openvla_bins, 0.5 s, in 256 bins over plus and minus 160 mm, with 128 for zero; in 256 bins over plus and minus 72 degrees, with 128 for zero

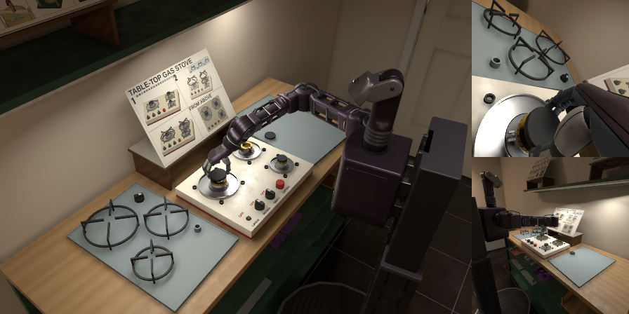R -63 58 1445, 0 77 63, -97 15 -17, 53, tips 12 6 105, 21 71 106, 5 72 105, -8 35 47, -18 35 43. Base. Camera 1873, 0 -77 -64

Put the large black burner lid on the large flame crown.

128 136 134 128 128 128 119 128 128 128 128 128 128 128 128 128 128 129 127 128 128 128 128 128 128
